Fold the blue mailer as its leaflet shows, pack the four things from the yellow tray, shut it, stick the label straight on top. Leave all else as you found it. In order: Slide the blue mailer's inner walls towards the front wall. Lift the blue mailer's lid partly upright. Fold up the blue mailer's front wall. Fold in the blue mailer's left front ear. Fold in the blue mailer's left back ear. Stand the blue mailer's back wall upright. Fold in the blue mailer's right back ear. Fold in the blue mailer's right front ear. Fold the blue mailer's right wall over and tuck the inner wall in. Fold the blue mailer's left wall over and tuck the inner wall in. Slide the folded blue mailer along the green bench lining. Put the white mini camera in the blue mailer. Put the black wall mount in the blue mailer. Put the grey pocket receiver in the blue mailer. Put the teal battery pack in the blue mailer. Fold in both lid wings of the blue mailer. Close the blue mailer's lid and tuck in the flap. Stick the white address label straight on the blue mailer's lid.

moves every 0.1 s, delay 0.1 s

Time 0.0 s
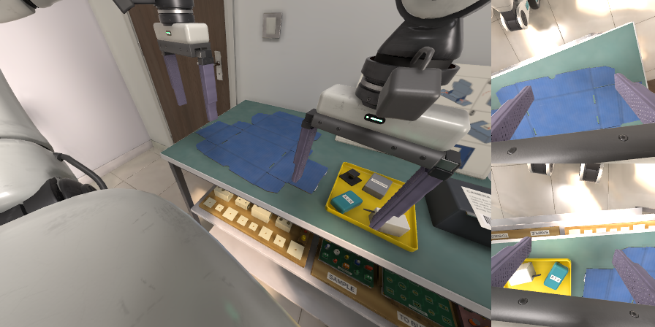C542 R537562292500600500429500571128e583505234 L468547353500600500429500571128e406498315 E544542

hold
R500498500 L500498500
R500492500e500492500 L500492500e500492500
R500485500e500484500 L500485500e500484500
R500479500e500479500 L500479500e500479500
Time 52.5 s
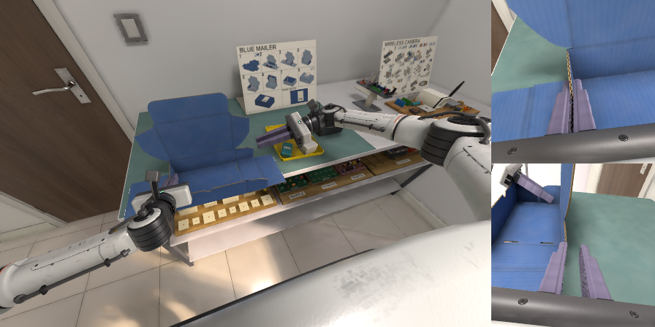C549 R510604365408539494493501600020e599551304 L438614334478550584597500526002e386577244 E483549

R466513497501504496500
R473509487
R499504479500499500500
R515501473500498500500
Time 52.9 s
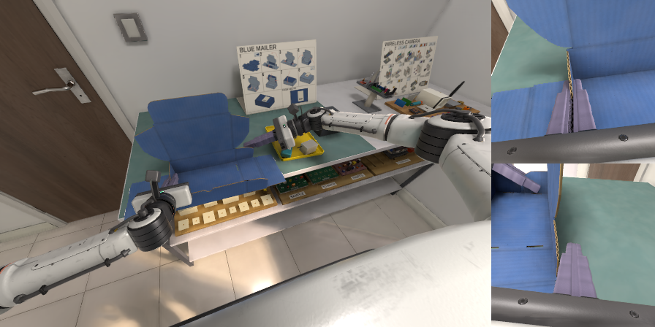C549 R499609362410544498498500600000e599551304 L438614334478550584597500526002e386577244 E483549

R511500467500497500500
R498500466500496500500
R488500468500495500500e505497497
R479500474499495500500e496497504
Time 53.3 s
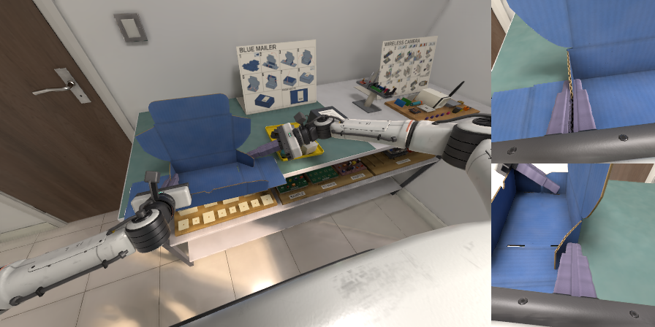C549 R501609349410544495494499600000e606549299 L439614334479550584597500524002e385577244 E483549

R471500482499495500500e487499510
R466500492500495500500 L500500500500499500500
R466500503500495500500
R481500499500496500500
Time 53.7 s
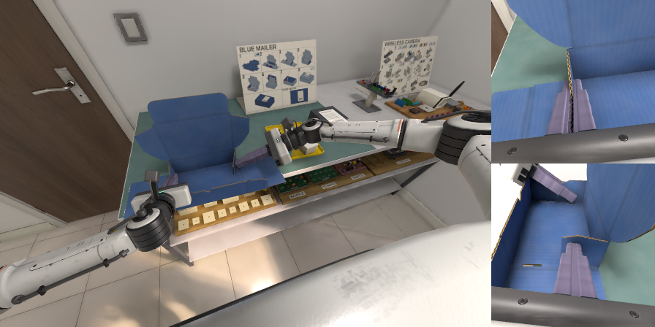C549 R490609343411544489488500599000e601549303 L438614334478550584597500525002e386577244 E483549

R508499484500497500500
R530499474500498501540
R538499475500498501540
R540499484500497500540
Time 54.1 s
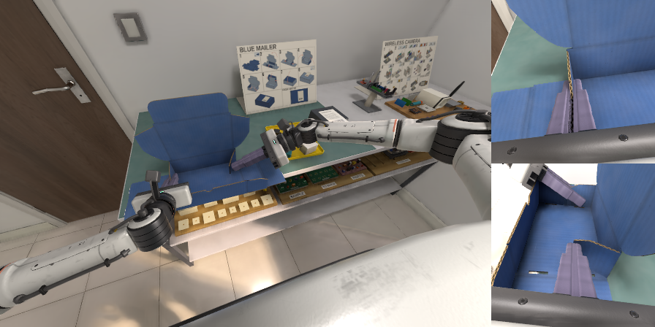C549 R493609336411544484482500598000e606549299 L438614334478550584597500525002e386577245 E483549

R543499496500497500540
R545500502500497500540e516494486
R546501502500497500540e514493487
R534501493500497500520
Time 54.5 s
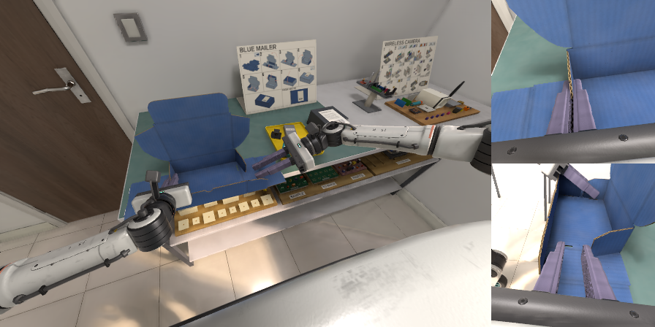C549 R510609333412544481479500598038e613547293 L438614334478550584597500525002e386577244 E483549

R514502478
R490501473499498500500
R470500479
R468500495
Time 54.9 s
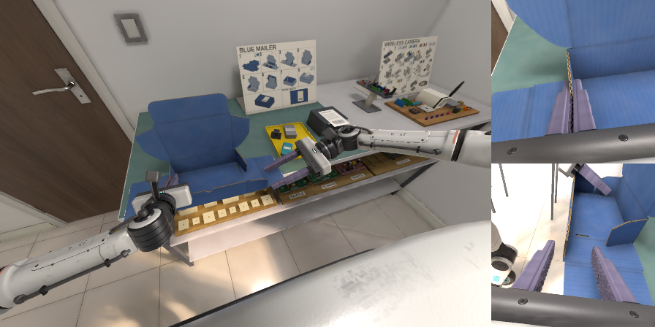C549 R515609325413543478476500597058e616547289 L438614334478550584597500526002e386578245 E483549

R483500515
R493500526
R490500527
R481500522e481500517
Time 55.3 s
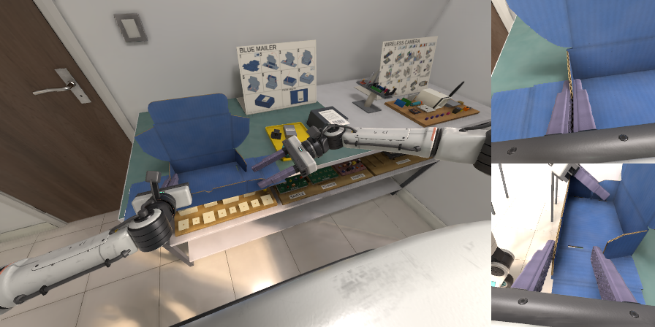C549 R507609331413543477475500597058e610549296 L438614334477550584596500526002e386578245 E483549

R475499515e480500517
R472499506501501500540
R472500498501501500540
R471501492500500500540
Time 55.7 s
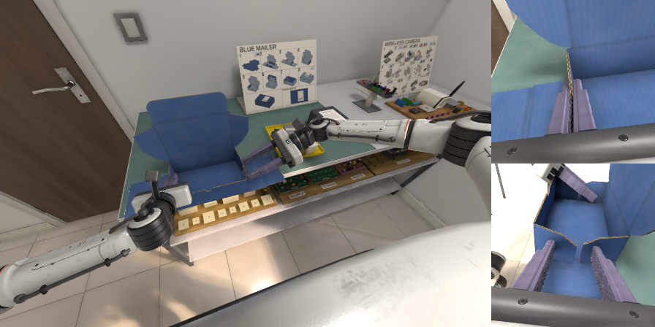C549 R497609337413544478476500597059e602549302 L438614334478550584597500526002e386577244 E483549

R470500490500500500540
R477500492500501500519
R489500496
R498500499500500500500
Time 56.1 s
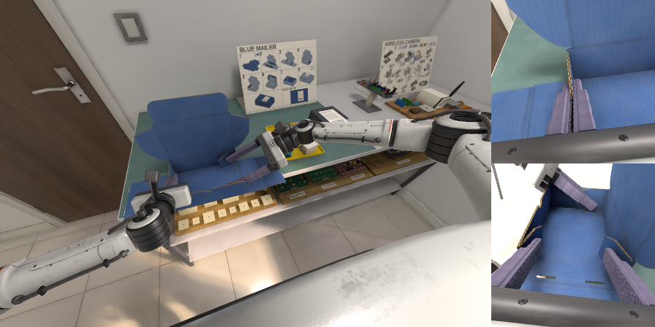C549 R486609334413544479476500597106e599550305 L439614334479550584597500524002e385577244 E483549

hold
hold
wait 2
R513501503500500500490
R526501506500500500490
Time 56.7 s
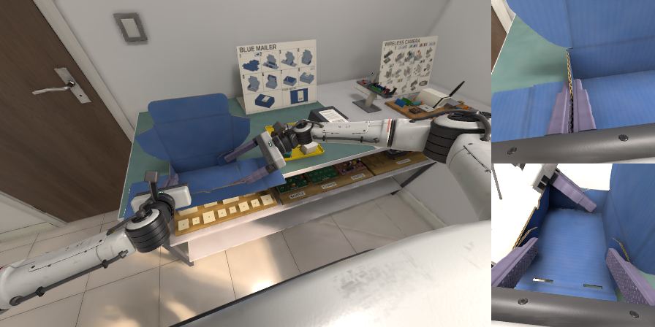C549 R486609334413544478476500597107e599550305 L439614334479550584597500524002e386577244 E483549

R534501509500500500460
R532499509499501500460
R525499505493504501460
R519501501487508502460e511500491
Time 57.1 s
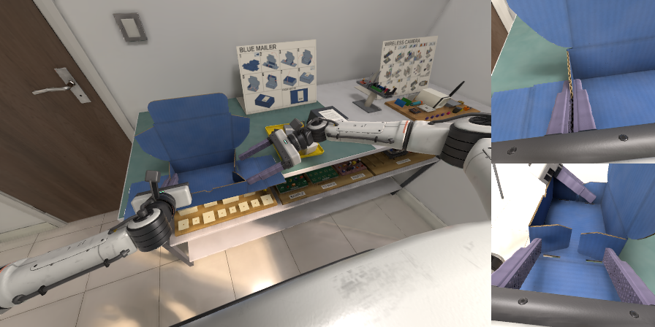C549 R501609337412542479479504598082e605550300 L438614334478550584597500525002e386577244 E483549

R517501497485510503460e512500490
R516500496485510503460
R514501494485510503460
R512501492484510503460
